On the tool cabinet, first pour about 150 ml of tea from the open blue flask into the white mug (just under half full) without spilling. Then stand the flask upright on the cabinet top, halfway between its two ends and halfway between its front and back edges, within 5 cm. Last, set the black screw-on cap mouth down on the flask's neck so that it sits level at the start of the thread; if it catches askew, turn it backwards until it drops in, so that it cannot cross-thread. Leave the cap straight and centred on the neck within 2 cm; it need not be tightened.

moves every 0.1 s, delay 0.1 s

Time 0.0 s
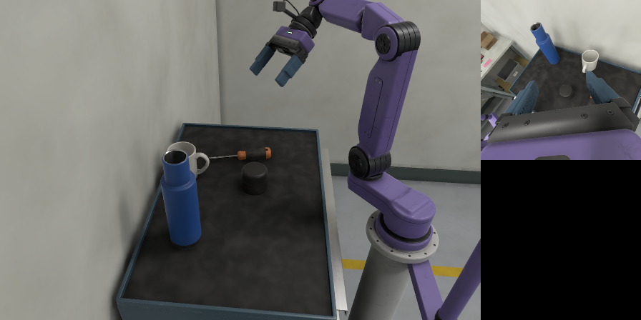C539 R516614470438561450446513583094e577577436

hold
R497504496
R492510489
R487517480500499501500
R482523473501499502500
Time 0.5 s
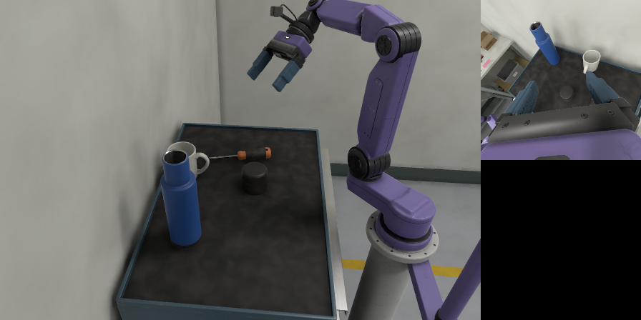C539 R514617467438561450446512583094e577577434

R480526469501499502500
R479527468501498503500
R478528468501497503500
R478529467501498503500
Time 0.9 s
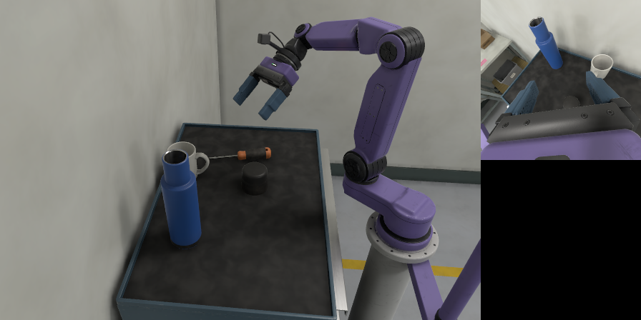C539 R504628453437559449443509582094e576577428

R478528467502498503500
R478528468502498503500
R479529468501498503500
R479529468501498503500
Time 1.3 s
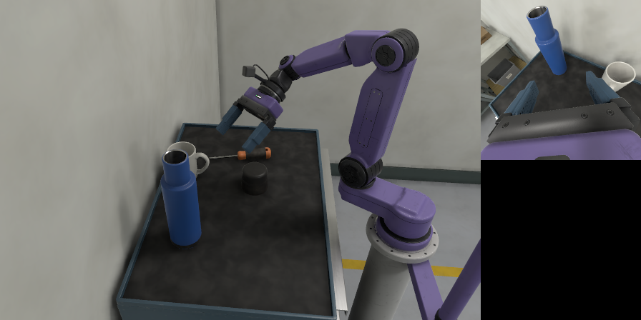C539 R494641439436557448440505580094e573577425

R478529469501498503500
R478530470501498503500
R480527475
R484523481
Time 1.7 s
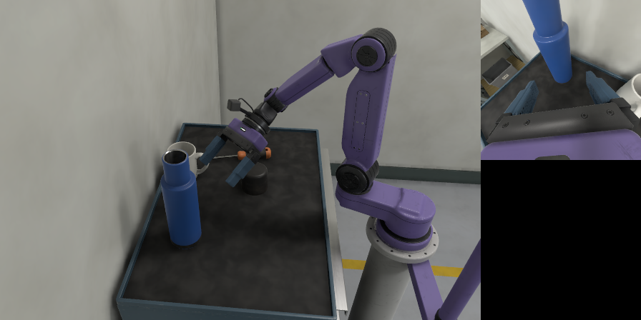C539 R484655425435555447437501578094e563577426

R490515489501500501500
R496506496
R499501500500500500500
hold
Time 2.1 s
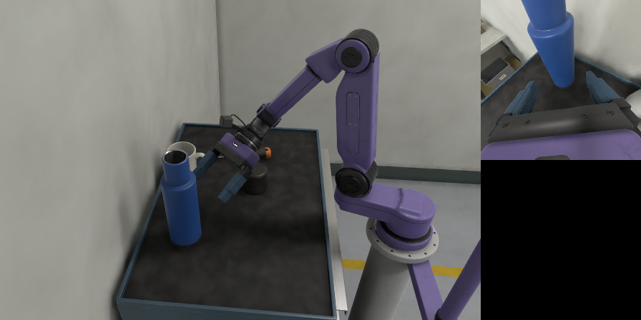C539 R480660421435555447437500578094e556578427

hold
R495503496
R488508490
R480510483
R474510479
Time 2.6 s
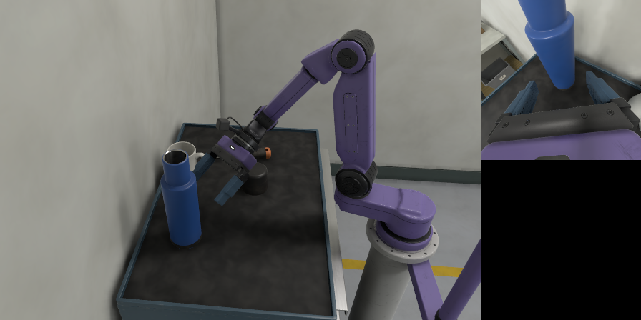C539 R478662419435555447437500578094e553579427

R475508479
R479506482
R483504486
R486503489
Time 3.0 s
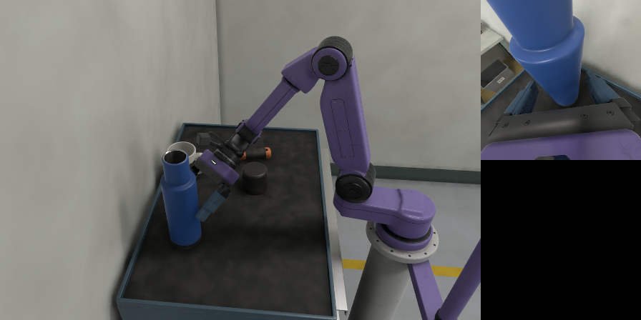C539 R467665410435555447437500578094e543581425

R491502493
R497501497
hold
R500500500500500500460
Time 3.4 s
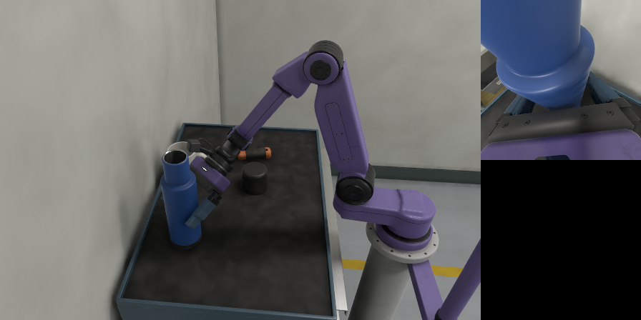C539 R463666407435555447437500578094e539582423

R500500500500500500460
R500500500500500500460
R500500501500500500460
R500500501500500500490
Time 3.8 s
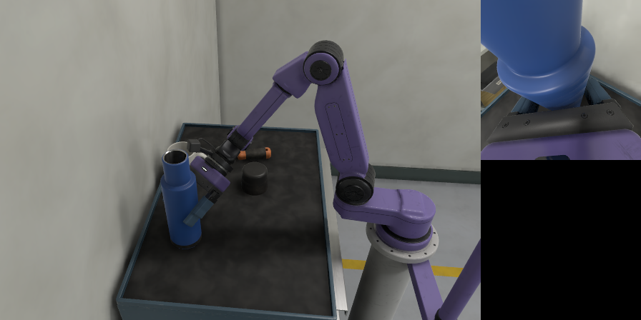C539 R463666407435555447437500578078e540582423

R500500501500500500490
R500500501500500500490
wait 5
R501488501
R502478502498500499500
R504475505493500496500
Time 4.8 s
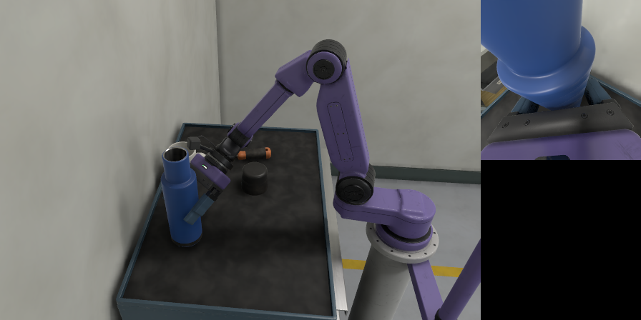C539 R463663408435555447437501578078e541582423

R507480509489501492500
R509487511487501490500
R510495512486501489500
R510500512486501489500
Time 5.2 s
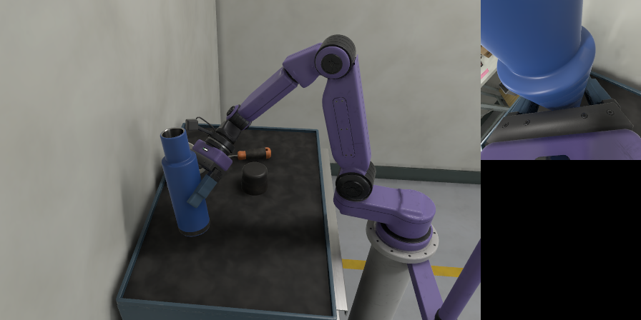C539 R467657411442553438439522576078e545581426

R509501512486501489500
R509502512486501489500
R509502512486501490500
R509502512486501490500
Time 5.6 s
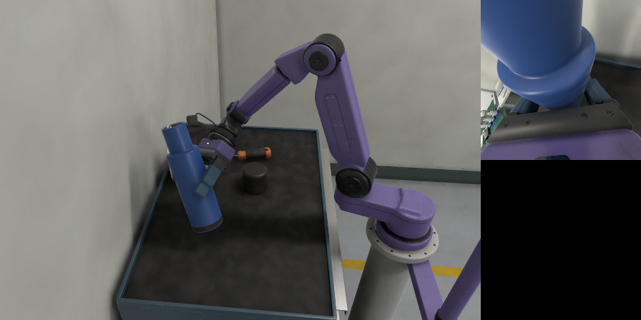C539 R471658417450548428446548569078e542583434

R509502512487500489500
R509502512486500489500
R509503512486501489500
R509503511486501489500
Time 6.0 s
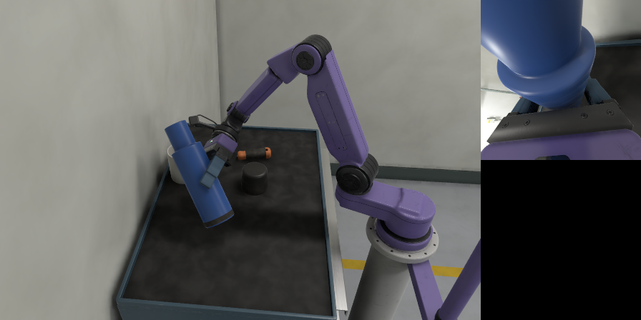C539 R475660422457539419457570557078e538587442

R509503511486501490500
R508504512486501490500
R508504512487501490500
R508505512489501492500
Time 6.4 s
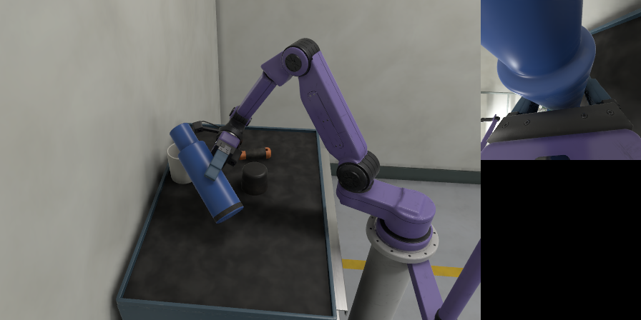C539 R479662427461527412470586540078e534592451

R508506512492501494500
R505504508496500497500
hold
hold
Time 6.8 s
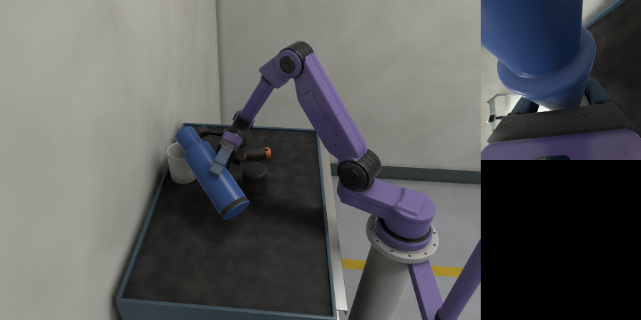C539 R481665431462522410477592532078e532596458

hold
R501499500499500500500
hold
hold
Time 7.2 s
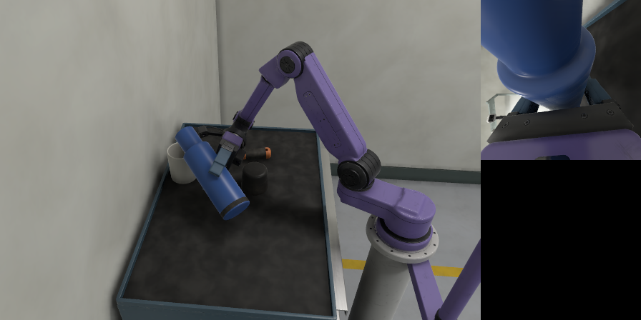C539 R482665431462521410476592532078e532596458

R500498500
hold
hold
hold
